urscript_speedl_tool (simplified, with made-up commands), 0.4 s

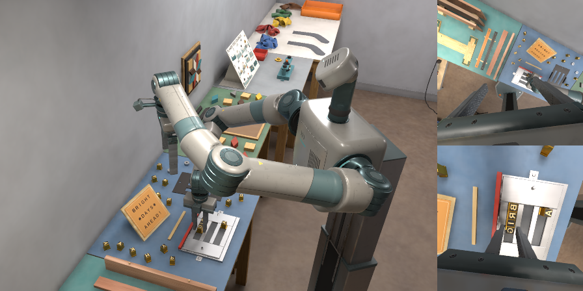R -40 1319 1281, 0 100 -1, 95 -1 -32, 32. L -132 815 1096, 0 100 0, -26 0 96, 128. Base. Camera 1359, 2 57 82, 100 -3 0

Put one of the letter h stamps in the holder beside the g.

right: speedl(in_tool([-0.013, -0.008, -0.065, 0.00, 0.00, -0.18]), a=5)
right: rq_move(191)
left: speedl(in_tool([0.000, 0.000, 0.000, 0.00, 0.00, 0.00]), a=5)
left: rq_move(0)
set_base([0.000, 0.000, 0.000])
